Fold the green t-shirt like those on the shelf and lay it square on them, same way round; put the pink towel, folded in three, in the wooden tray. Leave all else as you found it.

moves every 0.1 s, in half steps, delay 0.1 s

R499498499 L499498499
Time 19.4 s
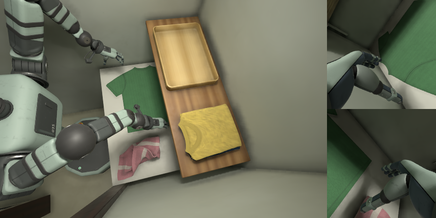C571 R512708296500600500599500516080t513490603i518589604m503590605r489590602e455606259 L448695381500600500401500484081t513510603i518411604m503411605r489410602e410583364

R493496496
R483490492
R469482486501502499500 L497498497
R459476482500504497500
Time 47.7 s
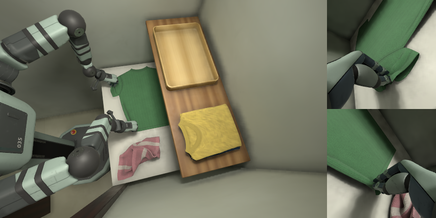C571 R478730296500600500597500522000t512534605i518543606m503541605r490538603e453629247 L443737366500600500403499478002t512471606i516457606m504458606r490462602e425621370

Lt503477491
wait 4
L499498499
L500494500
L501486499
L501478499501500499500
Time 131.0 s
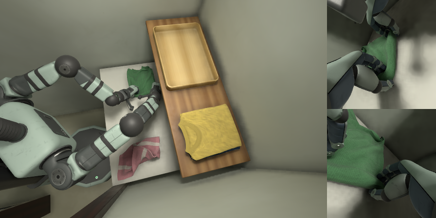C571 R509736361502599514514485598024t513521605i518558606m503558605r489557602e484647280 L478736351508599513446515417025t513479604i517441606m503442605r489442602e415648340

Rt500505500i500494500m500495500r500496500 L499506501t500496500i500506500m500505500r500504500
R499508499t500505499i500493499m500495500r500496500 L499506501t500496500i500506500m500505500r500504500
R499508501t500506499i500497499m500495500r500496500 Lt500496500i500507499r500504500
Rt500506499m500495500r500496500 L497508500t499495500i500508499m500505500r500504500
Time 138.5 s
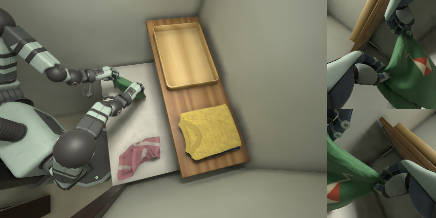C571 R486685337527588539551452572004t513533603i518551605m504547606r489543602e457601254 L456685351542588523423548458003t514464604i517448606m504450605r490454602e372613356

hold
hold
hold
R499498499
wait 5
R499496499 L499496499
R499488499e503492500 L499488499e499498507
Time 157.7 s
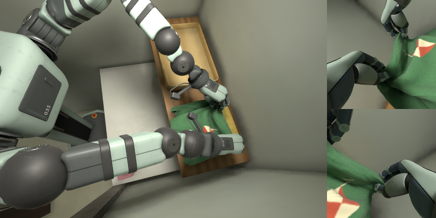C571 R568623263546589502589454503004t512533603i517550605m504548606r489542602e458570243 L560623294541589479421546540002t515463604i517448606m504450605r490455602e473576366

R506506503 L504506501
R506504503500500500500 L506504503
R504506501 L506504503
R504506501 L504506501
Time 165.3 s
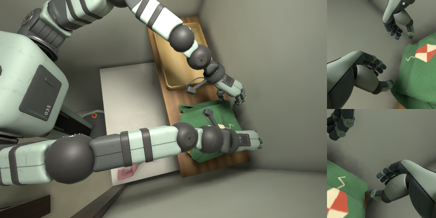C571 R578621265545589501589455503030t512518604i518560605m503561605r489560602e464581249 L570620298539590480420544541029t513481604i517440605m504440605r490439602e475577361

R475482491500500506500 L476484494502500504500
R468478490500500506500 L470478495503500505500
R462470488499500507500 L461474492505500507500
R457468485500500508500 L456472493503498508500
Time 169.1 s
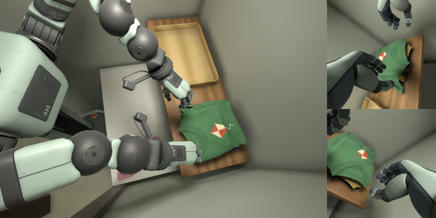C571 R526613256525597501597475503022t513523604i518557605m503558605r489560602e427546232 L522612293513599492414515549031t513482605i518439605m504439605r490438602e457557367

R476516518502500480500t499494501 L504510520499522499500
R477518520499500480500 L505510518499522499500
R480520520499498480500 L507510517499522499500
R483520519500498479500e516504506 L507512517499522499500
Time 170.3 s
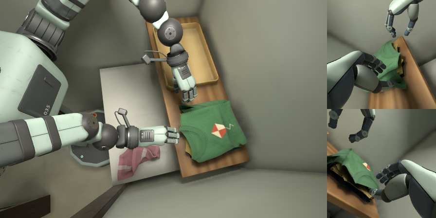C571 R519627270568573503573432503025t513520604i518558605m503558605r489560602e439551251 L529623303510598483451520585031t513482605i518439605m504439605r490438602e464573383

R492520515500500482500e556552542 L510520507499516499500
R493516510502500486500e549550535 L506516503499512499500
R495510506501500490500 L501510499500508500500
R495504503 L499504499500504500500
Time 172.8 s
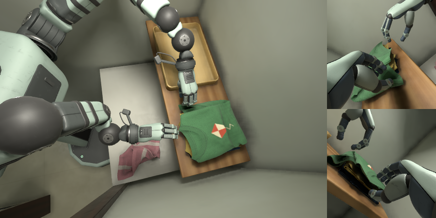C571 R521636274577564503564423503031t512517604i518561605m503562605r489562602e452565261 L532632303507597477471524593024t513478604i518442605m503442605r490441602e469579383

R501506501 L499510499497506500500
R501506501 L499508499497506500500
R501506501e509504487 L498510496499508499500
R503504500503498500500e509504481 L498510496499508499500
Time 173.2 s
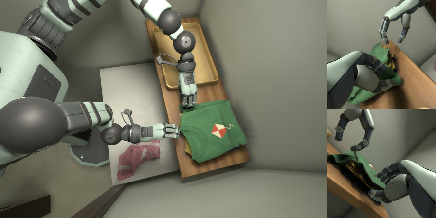C571 R522637275577564503564423503031t512517604i518561605m503562605r489562602e454567260 L532635303506597475476526594025t512479604i518442605m503442605r490441602e470582382

R501504499e506502484 L498510496499506499500
R501502499500500500500e502502489 L497510497499506499500
R501502501e502502491 L496510499497506500500
R503500503e502500491 L497508500497504500500
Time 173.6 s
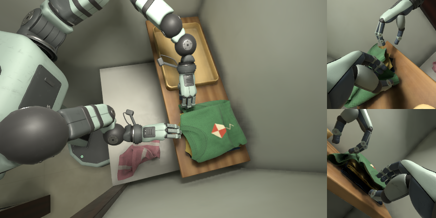C571 R523638275577564504564423503031t512517604i518561605m503562605r489562602e454567258 L533637303505596474480527594025t512479604i518442605m503442605r490441602e471583382

R503500503e502500491 L499508499
R503500500e501500493 L500510497
R503500500e501500493 L498512496
R503500500e500500494 L497510497
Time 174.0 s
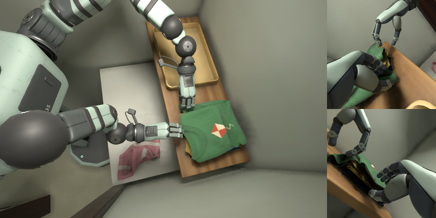C571 R525638275577564504564423503031t512517604i518561605m503562605r489562602e455567256 L533639303505596473481528594025t512479604i518442605m503442605r490441602e472585382

R504500501e501500496 L497510497
R504500501e500498497 L496510499
R504500501 L496508499
R506500500 L497510497
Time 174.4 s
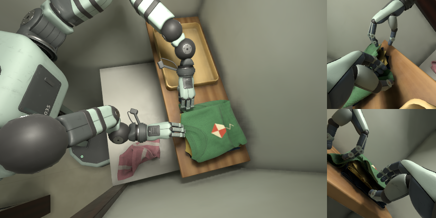C571 R527638276577564504564423503031t512517604i518561605m503562605r489562602e455567254 L533642303505596473481528594025t512479604i518442605m503442605r490441602e472586382

R506500500 L497510497
R504500501 L497512497
R506500500 L498514496m500499500
R506500500 L498510496
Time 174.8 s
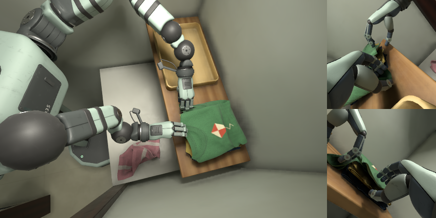C571 R529638276577564504564423503031t512517604i518561605m503562605r489562602e454567256 L533645303505596472481528594025t512479604i518442605m503443605r490441602e473587382

R503498500e503500494 L497506497
Re504502493 Lm500498500
L497500497
R496500499
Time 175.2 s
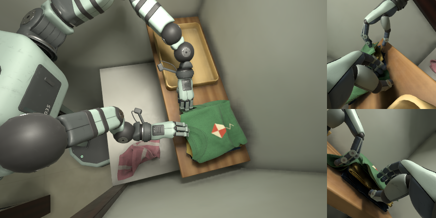C571 R530638276577564504564423503032t512517604i518561605m503562605r489562602e455567255 L533645303505596473481528594025t512479604i518442605m503441605r490441602e473588382

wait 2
Rt500503500i500498500m500497500r500498500 Lt500498500i500502500m500502500r500503500
Rt500505500i500496500m500495500r500495500 Lt500496500i500504500m500505500r500505500
Rt500505500
Rt500499500i500496500m500495500r500496500 Lt500496500i500504500m500505500r500505500
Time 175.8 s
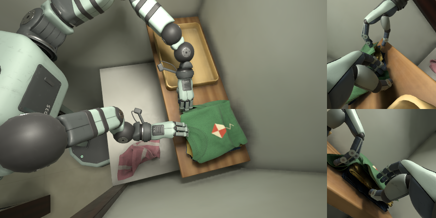C571 R530638276577564504564423503025t512520604i518558605m503558605r489559602e455567255 L533646303505596473481528594019t512476604i517445605m503445605r490445602e473588382

Rt500498500i500496500m500495500r500496500 Lt500497500i500504500m500505500r500505500
Ri500496500m500495500r500496500 Lt500497500i500504500m500505500r500505500
Ri500496500m500495500r500496500 Lt500497500i500504500m500505500r500505500
Ri500496500m500495500r500496500 Lt500497500i500504500m500505500r500505500
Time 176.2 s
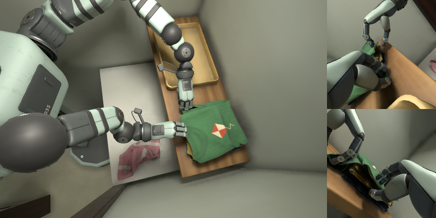C571 R530638276577564504564423503022t512518604i518554605m503552605r489554602e455567255 L533646303505596473481528594011t513473604i517450605m503451605r490451602e473588382

Ri500496500m500495500r500496500 Lt500496500i500504500m500505500r500505500
Ri500496500m500495500r500496500 Lt500496500i500505500m500505500r500505500
Ri500496500m500495500r500495500 Lt500496500i500505500m500505500r500505500
Ri500496500m500494500r500495500 Lt500496500i500505500m500505500r500505500
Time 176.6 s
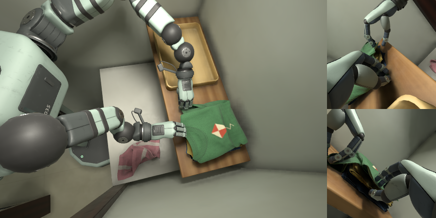C571 R530638276577564504564423503017t512518604i518549605m503547606r489549602e455567255 L533646303505596473481528594001t513469604i518455605m503456605r490457602e473588382

Ri500495500m500494499r500495500 Lt500496500i500505499m500505500r500505500
Ri500495500m501493499r500495500 Lt500495500i500506499m500505500
Ri500495500m501492499r500495500 Lt500493499i500506498m500504499
Ri500494499m501497498r500495500 Lt500494498i500503499m500503498
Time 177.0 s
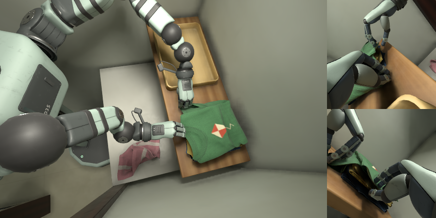C571 R530638276577564504564423503014t512518604i518545606m503544607r489543602e455566255 L533646303505596473481528594000t512469606i518457606m503459607r490461602e473588382

Ri500494498m500498498r500495500 Lt501487496i499507498m501506497
Rt500505499i499498499m500495497 Lt502481493i498510496m501507496
Rt501510499i499496498m500493498 Lt502480492i498511495m501508496
Rt500504500i499499500m500496499
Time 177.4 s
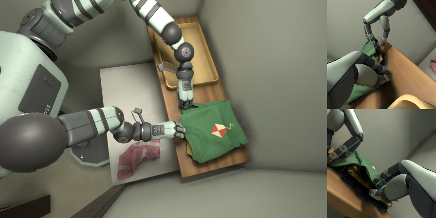C571 R531638276577564504564423503010t512520604i518543605m503543606r489539602e455566255 L533646303505596473481528594000t511468605i517458605m503459607r490461602e473588382

Rt501507499i500497499
Rt501510498i499495498m501495497
Ri500494498
hold
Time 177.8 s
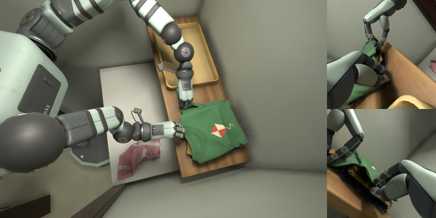C571 R530638276577564504564423503006t512524604i517543605m503543607r489538602e455566255 L533646303505596473481528594000t511468605i516457605m503459607r490461602e473588382

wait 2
Rt501508499i499494498m501494498
Rt501509498i499493497
hold
Rm500493497
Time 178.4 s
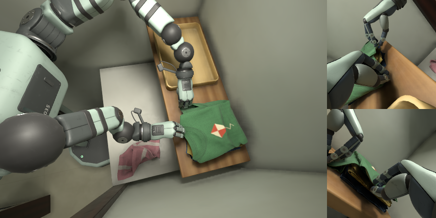C571 R530637276577564504564423503002t513526604i519541605m504541606r489538602e454566255 L533646303505596473481528594000t511468605i516457605m503459607r490461602e473588382

hold
Rm500495498
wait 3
R499504499
R499500499
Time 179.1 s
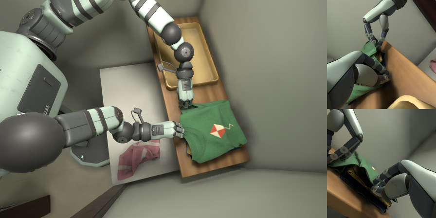C571 R530637276577564504564423503001t513527604i519540605m502541606r489538602e454566255 L533646303505596473481528594000t511468605i516457605m503459607r490462602e473588382

R500496500
R500490497
R500484497
R500480497501500501500
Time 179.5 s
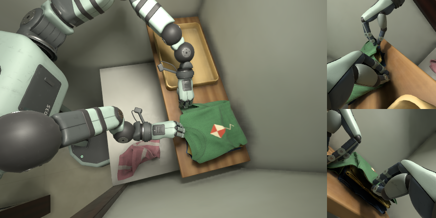C571 R531636276577564504564423503000t513528604i519540604m503538605r489538602e453565255 L533646303505596473481528594000t511468605i516457605m503459607r490462602e473588382

R498478496t500507498
R498478496499500501500t500505499
R500478497499500501500
R501478499
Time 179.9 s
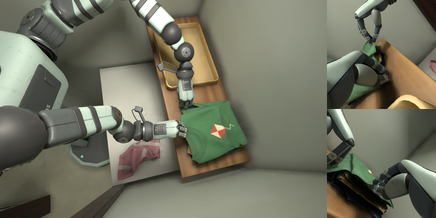C571 R532631276576565504565424504000t513529604i519539604m503537605r489538602e448560255 L533646303505596473481528594000t511468605i516457605m503459607r490462602e473588382

R503480500501500501500
R504478498
R503480497500500503500
R503480497
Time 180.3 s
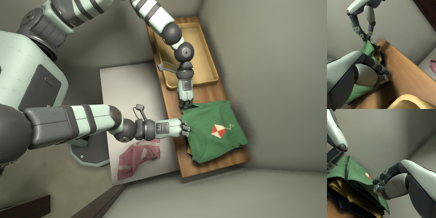C571 R533627276575566504566425503000t513529604i519539604m503537605r489538602e446557255 L533646303505596473481528594000t511468605i516457605m503459607r490462602e473588382

R504480498
R506480500
R504482498499500501500
R504486498
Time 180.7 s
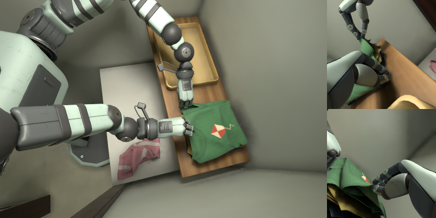C571 R535623276574567504567426504000t513529604i519539604m503537605r489538602e443554254 L533646303505596473481528594000t511468605i516457605m503459607r490462602e473588382

R501488499
R499492499501500501500
R499496499
hold
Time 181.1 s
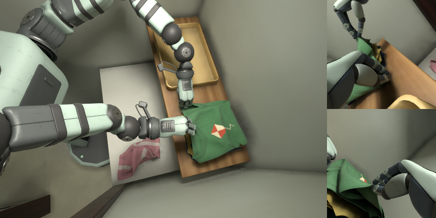C571 R535621276574568504567426504000t513529604i519539604m503537605r489538602e442554254 L533646303505596473481528594000t511468605i516457605m503459607r490462602e473588382

hold
R497496497 L497496500
R497494497 L497492500
R499492499 L496488499
R499490499 L496486499
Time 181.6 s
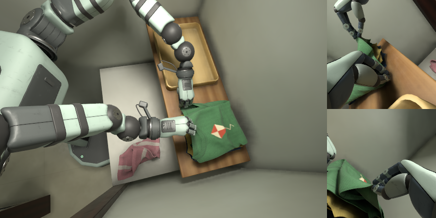C571 R536621276574568504568426504000t513529604i519539604m503537605r489538602e442553254 L533645303505596473481528594000t511468605i516457605m503459607r490462602e473587382

R501486499 L497484500
R503484497500502497500 L497480500
R503484497 L497480497
R504484498 L497480497501502499500
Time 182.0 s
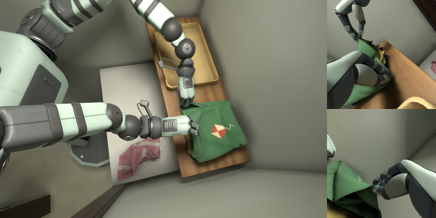C571 R537618276574567503567426503000t513529604i519539604m503537605r489538602e441553254 L533641303505596473481528594000t511468605i516457605m503459607r490462602e472585382

R504484498 L497480497
R503484497 L499480499499500499500
R504484498 L498480496496500499500
R504484498 L500480494493500499500
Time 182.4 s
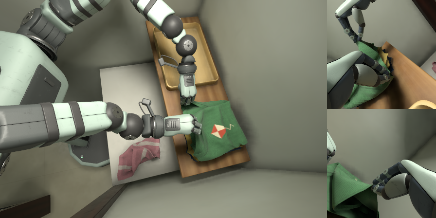C571 R538614276574567503567426503000t513529604i519539604m503537605r489538602e440552253 L533637303506596472482529594000t511468605i516457605m503459607r490462602e472584382

R504486498 L500482492493500499500
R505486497 L501484490493500499500
R507486498 L501484487
R504488498 L501486487496500499500
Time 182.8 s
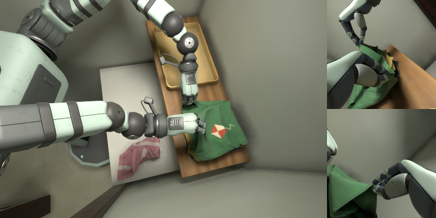C571 R540611276574567503567426503000t513529604i519539604m503537605r489538602e439551253 L534633301506594467482533593000t511468605i516457605m503459607r490462602e472584382

R501490499 L501488487494500497500
R501490499 L501490490
R501492499 L500492492497500500500
R501494499 L498494493497500500500
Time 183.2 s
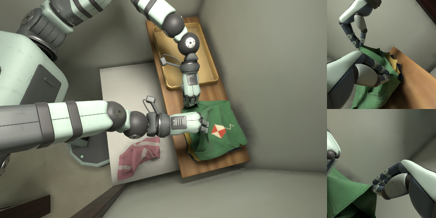C571 R541610276574567503567426503000t513529604i519539604m503537605r489538602e439551253 L535631299507593464483537591000t511468605i516457605m503459607r490462602e472585382

hold
L497498497
L497498497
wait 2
L497498495
L498496493499500499500
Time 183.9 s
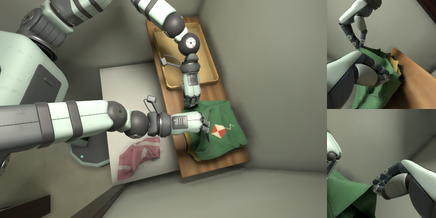C571 R542609276574567503567426503000t513529604i519539604m503537605r489538602e439551253 L535631299507593463483537591000t511468605i516457605m503459607r490462602e472585381

L498496490496500499500
L498496490496500499500
L499496489496500499500
L501496484494500497500
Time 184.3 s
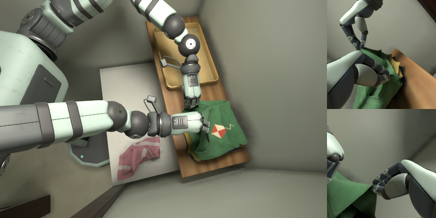C571 R542609276574567503567426503000t513529604i519539604m503537605r489538602e439551253 L535630297507592461483539590000t511468605i516457605m503459607r490462602e473586381

L502496483493500499500
L502496483493498499500
L501498484494498497500
L499500483494500497500
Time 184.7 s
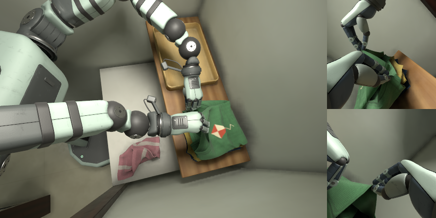C571 R542610276574567503567426503000t513529604i519539604m503537605r489538602e439551253 L536630293509590456483544588000t511468605i516457605m503459606r490462602e474588380

L499500483493500499500
L501500484493500499500
L501502484494500497500
L501502484494500497500
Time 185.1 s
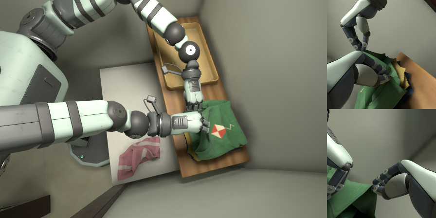C571 R542609276574567503567426503000t513529604i519539604m503537605r489538602e439551253 L537630290509587452483549586000t511468605i516457605m503459606r490462602e475590379

L501506484494500497500
L501508484493500499500
L499508486
L501508487496500499500
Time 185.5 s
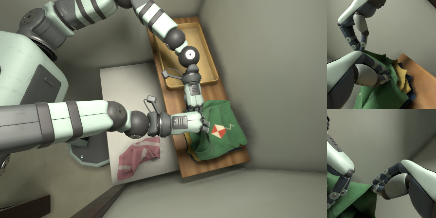C571 R542609276574567503567426503000t513529604i519539604m503537605r489538602e439551253 L538631287510585448484553584000t511467605i516457605m503459606r490462602e477593378

L499506489496500499500
L498506490496500499500
L498504493
L498502493
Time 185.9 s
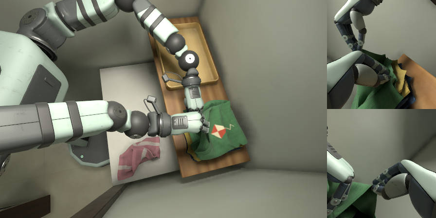C571 R542609276574567503567426503000t513529604i519539604m503537605r489538602e439551253 L538633285511583446484555582000t511467605i516457605m503459606r490462602e478595377

hold
L497500497
hold
hold
Lt503482493
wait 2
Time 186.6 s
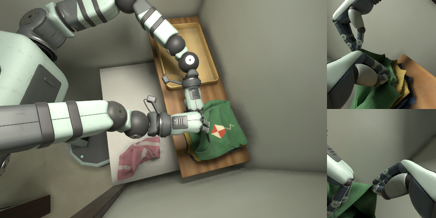C571 R542609276574567503567426503000t513529604i519539604m503537605r489538602e439551253 L539634284511583446484555582000t511467605i516457605m503459606r490462602e478595377

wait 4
L497500495
L498500490501500501500
L499502489504500501500
L499502489
L498500493503500500500
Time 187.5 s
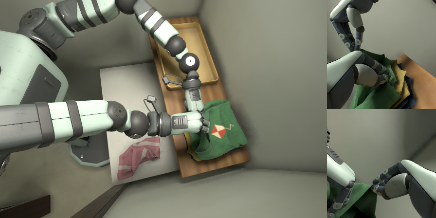C571 R542609276574567503567426503000t513529604i519539604m503537605r489538602e439551253 L539634283510584447484554583000t512467605i516457605m503459606r490462602e478595375

hold
hold
hold
L498498496t503484494i501509497m500505497r500499500
L498498496501500501500t502495497i501500499m500497498r499493500
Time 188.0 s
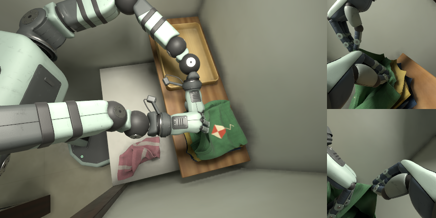C571 R542609276574567503567426503000t513529604i519539604m503537605r489538602e439551253 L539634283510585448484553583000t512467605i516457605m503459606r490461602e479595374

L497496495503500500500t501507499i501490500m500489499r499485500
L498494493503500500500t501511500m501486499r499483500
L498494493503500500500t500513501i500485500m501486500r500488500
L497496495503500500500t500508501i500491500r501493500
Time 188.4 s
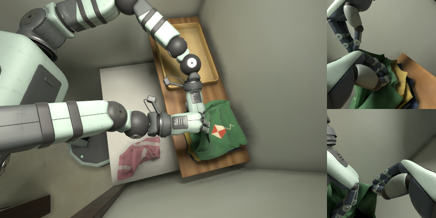C571 R542609276574567503567426503000t513529604i519539604m503537605r489538602e439551253 L539634282510586449484552584012t513473604i517449605m503448605r489447602e479594373

L497496495t500506500i500496500m500497500
L498496496501500501500
hold
hold
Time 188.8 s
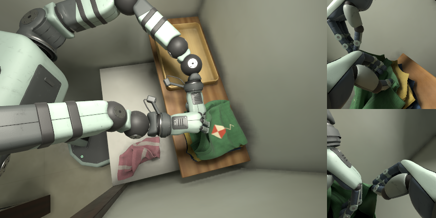C571 R542609276574567503567426503000t513529604i519539604m503537605r489538602e439551253 L539633281509586450483551585024t513479604i517443605m504443605r490443602e479593372

hold
Lt500502501
Li500501500r500501500
Lt500496499i500503499m500501499r500505500
Lt501490498i500506499m500503499r500507500
L496500502t501492498
Lt500496499i500502499
Lr500502500
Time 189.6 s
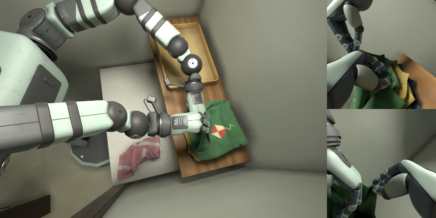C571 R542609276574567503567426503000t513529604i519539604m503537605r489538602e439551253 L539633281509586450483550585012t513472603i517449604m504446604r490449602e479593372

Lt500502501i500499501m500500501
Lt500503501i500499501
L496496499503500500500t500504501i500499501
L496492499t500502501m500501500r500501500
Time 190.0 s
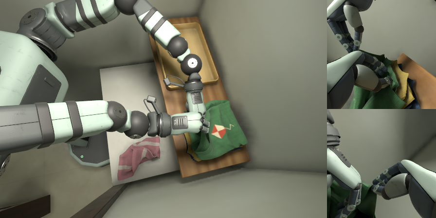C571 R542609276574567503567426503000t513529604i519539604m503537605r489538602e439551253 L539633281509586451483550585014t513474603i517448605m504446605r490450602e479593372

L494488500503500500500
L495484503503498500500t500501500r500501500
L492478506506498500500r500501500e497494503
L489474509507498501500t500502500i500497500m500498500r500493500e495486503
